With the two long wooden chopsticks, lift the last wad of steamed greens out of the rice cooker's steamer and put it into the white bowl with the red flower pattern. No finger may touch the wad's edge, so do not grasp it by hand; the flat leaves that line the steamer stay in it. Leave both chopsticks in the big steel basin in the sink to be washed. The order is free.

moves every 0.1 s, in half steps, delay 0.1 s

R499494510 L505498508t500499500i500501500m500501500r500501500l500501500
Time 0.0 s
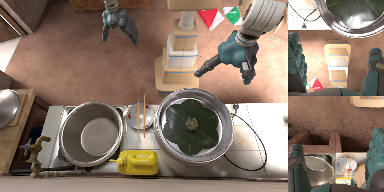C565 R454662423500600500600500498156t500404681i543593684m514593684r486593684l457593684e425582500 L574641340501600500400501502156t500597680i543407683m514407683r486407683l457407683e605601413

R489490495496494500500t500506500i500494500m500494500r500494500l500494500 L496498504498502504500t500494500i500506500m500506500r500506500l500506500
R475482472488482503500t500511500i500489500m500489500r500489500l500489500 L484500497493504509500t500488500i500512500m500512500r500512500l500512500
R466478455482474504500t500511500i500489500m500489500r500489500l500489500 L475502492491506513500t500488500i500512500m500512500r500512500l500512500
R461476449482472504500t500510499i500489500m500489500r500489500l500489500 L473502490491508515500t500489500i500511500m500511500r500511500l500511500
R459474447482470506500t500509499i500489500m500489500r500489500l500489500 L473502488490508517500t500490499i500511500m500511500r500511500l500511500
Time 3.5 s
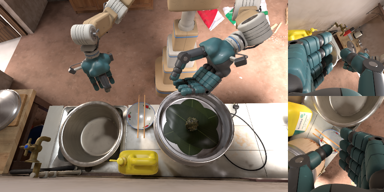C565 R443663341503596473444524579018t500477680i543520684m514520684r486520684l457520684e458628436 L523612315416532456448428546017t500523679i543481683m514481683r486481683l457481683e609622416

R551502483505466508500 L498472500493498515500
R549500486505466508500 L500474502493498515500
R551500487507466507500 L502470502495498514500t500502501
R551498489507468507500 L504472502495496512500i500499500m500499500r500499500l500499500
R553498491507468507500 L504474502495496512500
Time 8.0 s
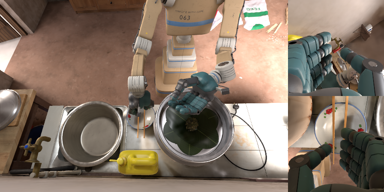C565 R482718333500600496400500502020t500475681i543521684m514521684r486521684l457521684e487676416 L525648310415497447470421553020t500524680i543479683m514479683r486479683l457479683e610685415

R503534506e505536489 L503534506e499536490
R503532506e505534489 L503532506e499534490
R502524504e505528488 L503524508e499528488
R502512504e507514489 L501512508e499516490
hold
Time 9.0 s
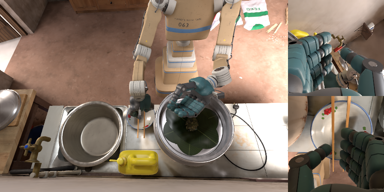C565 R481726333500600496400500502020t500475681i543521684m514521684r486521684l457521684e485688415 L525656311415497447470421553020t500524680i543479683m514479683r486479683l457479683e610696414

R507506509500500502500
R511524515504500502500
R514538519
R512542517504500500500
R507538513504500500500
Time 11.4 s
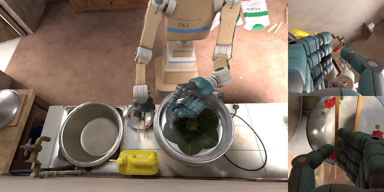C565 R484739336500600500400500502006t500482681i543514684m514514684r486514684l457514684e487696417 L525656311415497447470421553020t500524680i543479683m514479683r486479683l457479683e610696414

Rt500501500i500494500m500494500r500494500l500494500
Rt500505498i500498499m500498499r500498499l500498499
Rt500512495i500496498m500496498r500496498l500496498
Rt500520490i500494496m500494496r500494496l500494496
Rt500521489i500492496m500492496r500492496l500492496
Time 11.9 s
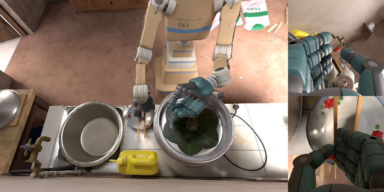C565 R484739336500600500400500502002t500484680i543512684m514512684r486512684l457512684e487696417 L525656311415497447470421553020t500524680i543479683m514479683r486479683l457479683e610696414

Rt500520490i500491496m500491496r500491496l500491496
Rt500519491
hold
hold
R500482504496500500500
R502458502490500501500
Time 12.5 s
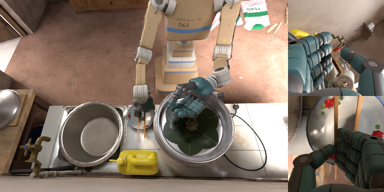C565 R484738336500600499400500502001t500486679i543512683m514512683r486512683l457512683e486696418 L525656310415497447470421553020t500524680i543479683m514479683r486479683l457479683e610696414

R501440492484498499500
R500432480478494496500
R499428470473488492500
R499430468475482490500
R501424470475480490500
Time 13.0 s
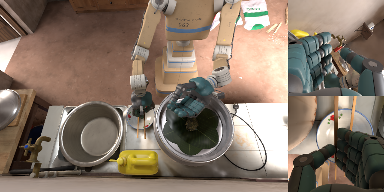C565 R484720329505597478400504493001t500486679i543512683m514512683r486512683l457512683e480693419 L525656311415497447470421553020t500524680i543479683m514479683r486479683l457479683e610696414

R504416476475478490500
R506408481475478492500
R509402485475480494500
R513404491477480494500
R518404496477478494500
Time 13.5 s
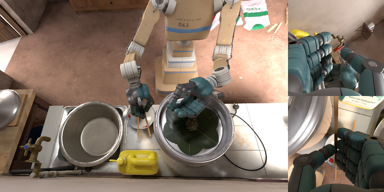C565 R486696323518589459405507471001t500486679i543512683m514512683r486512683l457512683e473684419 L525656311415497447470421553020t500524680i543479683m514479683r486479683l457479683e610696414

R524412502479476494500
R531420507482474496500
R531434511486476497500
R527448514490478497500t500518492
R523458512492482497500
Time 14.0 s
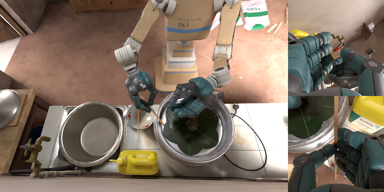C565 R493676324532582452414504449001t500486679i543512683m514512683r486512683l457512683e470677419 L525656311415497447470421553020t500524680i543479683m514479683r486479683l457479683e610696414

R517470510494486499500
R511480509496492498500
hold
hold
hold
hold
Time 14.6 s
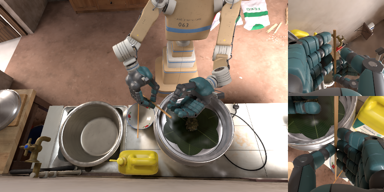C565 R495672326536580451417503444001t500485679i543512683m514512683r486512683l457512683e469676419 L525656311415497447470421553020t500524680i543479683m514479683r486479683l457479683e610696414

L488500497
L473502486500502500500
L464500483
L466500485
R504496504 L473498488
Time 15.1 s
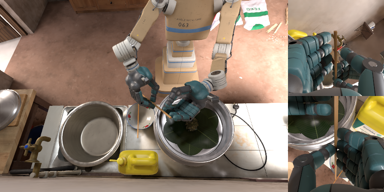C565 R495672325536580451417503444001t500485679i543512683m514512683r486512683l457512683e469676419 L517657306415497448471421553020t500524680i543479683m514479683r486479683l457479683e606689412

L481494494
L492492501
hold
L503496508
hold
Lt500497500i500502500m500502500r500502500l500502500
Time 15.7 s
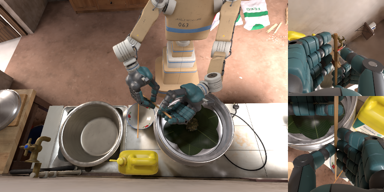C565 R495672326536580451417503444001t500485679i543512683m514512683r486512683l457512683e469676419 L514657304415497448470421553020t500524680i543479683m514479683r486479683l457479683e604684412

Lt500495500i500504500m500504500r500504500l500504500
hold
Lt500495500i500504500m500504500r500504500l500504500
Lt500495500i500504500m500504500r500504500l500504500
Lt500495500i500504500m500504500r500504500l500504500
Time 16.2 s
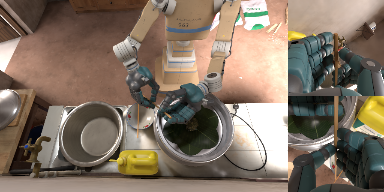C565 R495672326536580451417503444001t500485679i543512683m514512683r486512683l457512683e469676419 L514657304415497448470421553010t500519680i543484683m514484683r486484683l457484683e604684412

Rt500517493i500490496m500490496r500490496l500490496 Lt500495500i500504500m500504500r500504500l500504500
Lt500499500i500504500m500504500r500504500l500499500
Li500499500m500499500r500499500l500499500
Lt500492497i500502499m500502499r500502499l500502499
Lt500484493i500505498m500505498r500505498l500505498
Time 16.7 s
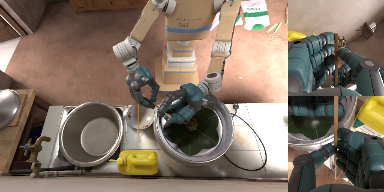C565 R495672325536580451417503444001t500485680i543512683m514512683r486512683l457512683e469676419 L514657304415497448470421553006t500517681i543485684m514485684r486485684l457485684e604684412

Lt500479490i500509497m500509497r500509497l500509497
Lt500481491
hold
hold
Lm500509496r500509496l500509496
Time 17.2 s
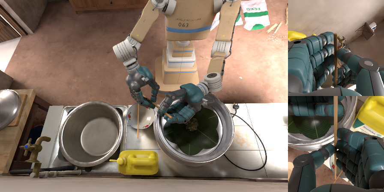C565 R495672325536580451417503444001t500484680i543511683m514511683r486511683l457511683e469676419 L514657304415497447470421553002t500514679i543486683m514486683r486486683l457486683e604684412

Lt500483492
L505492512
L507492513
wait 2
L503494510
L503494510500502500500
Rt500512495i500495498m500495498r500495498l500495498
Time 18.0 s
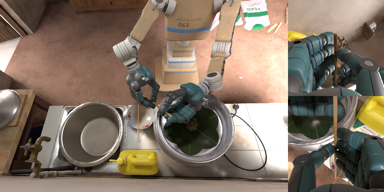C565 R495672326536580451418502443001t500484680i543511683m514511683r486511683l457511683e469676419 L514657304415497447470421553002t500514679i543486683m514486683r486486683l457486683e604685412

R502496502500500500500t500502500i500499500m500499500r500499500l500499500
Rt500499500i500501500m500501500r500501500l500501500
Rt500499500i500502500m500502500r500502500l500502500
Rt500499499i500503500m500503500r500503500l500503500
Rt500498499i500503500m500503500r500503500l500503500
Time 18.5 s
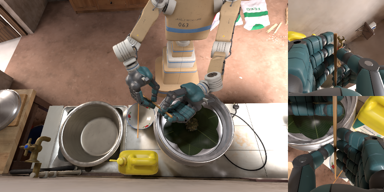C565 R495672325536580451418502443006t500481681i543513683m514513683r486513683l457513683e469676419 L514657305415497447470421554002t500514679i543486683m514486683r486486683l457486683e604685412

Rt500494499i500507500m500507500r500507500l500507500
R502496504t500493499
Rt500493499i500505500m500505500r500505500l500505500
Rt500497500 Lt500485493i500509496
Rt500500501
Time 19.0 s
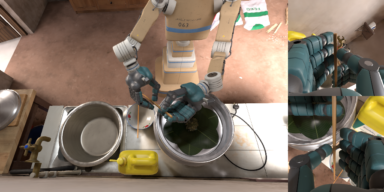C565 R495672325536580451418503443019t500475680i543520683m514520683r486520683l457520683e469676419 L514656305415497448470421553002t500514679i543486683m514486683r486486683l457486683e604685412

Rt500501500i500501500m500501500r500501500l500501500
hold
Rt500501500
hold
R499488508
R488472523 L503494508498500500500
R477464530500502500500 L503488512494500497500
R472474525504504500500 L500476522483502490500
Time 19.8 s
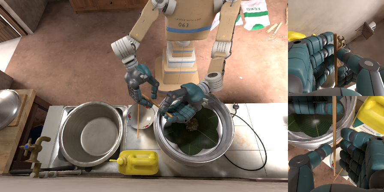C565 R492668329536580451417502444019t500476680i543521683m514521683r486521683l457521683e466674420 L514656305415497448469422555002t500514679i543486683m514486683r486486683l457486683e604685412

R475492512506506499500 L498466526474506484500
R482506502506508501500 L498464526470506483500
R484514497508510501500 L497462528468506483500
R484514497508510501500 L495460533468506485500
R484514499506508501500 L493456537466508485500
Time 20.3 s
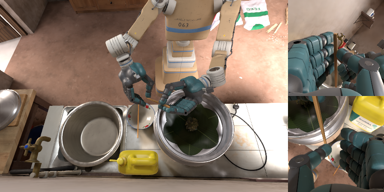C565 R486670329532583454413506451019t500476680i543521683m514521683r486521683l457521683e466672420 L513647311412497453462446575002t500514679i543486683m514486683r486486683l457486683e605683411

R486514499506508501500 L493454539466508485500
R486516497506508501500 L492450543469508487500t500485494m500509496r500509496l500509496
R488516497506508501500 L490448547469510487500
R490518499506508501500 L488448549467510489500
R490518499506508501500 L489446553467512489500
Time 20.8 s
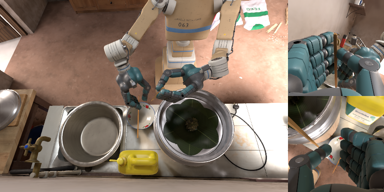C565 R482676328528586457410508458019t500476680i543521683m514521683r486521683l457521683e467673420 L509634322408495462464478590002t500514679i543486683m514486683r486486683l457486683e604680410

R490520497506508501500 L489448557467512489500
R492520497506508501500 L490446561467512491500
R492520499506510501500 L490450563467512491500
R494520497506508501500 L492452565467514491500
R496520496506508501500 L496458565467514491500
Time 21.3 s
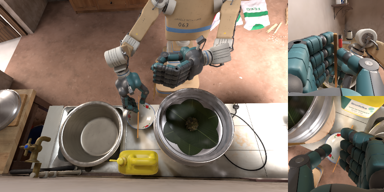C565 R478683326524589461407510465019t500476680i543521683m514521683r486521683l457521683e469673419 L505621338404495474474511596002t500514679i543486683m514486683r486486683l457486683e603677410

R499520494506508499500 L504466562467514489500
R499522494506508501500 L511476555469512487500
R501526494506508501500 L522488548469512487500
R503530492506510501500 L536504539470512485500
R505538491508512503500 L555524527472514482500t500486495m500510496r500510496l500510496
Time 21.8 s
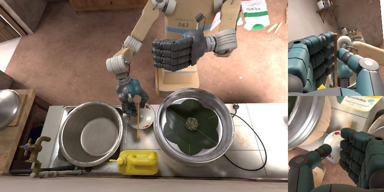C565 R478691323521592466404512474019t500476680i543521683m514521683r486521683l457521683e472674417 L509617351401501485487542590002t500514679i543486683m514486683r486486683l457486683e606676409

R503546492511514505500 L572536518476514482500
R501554494513514507500 L585544504485514487500
R498558500515514507500 L594544491495514494500
R497560506517514507500 L598534479507510505500
R493558511517514509500 L600520469513506513500
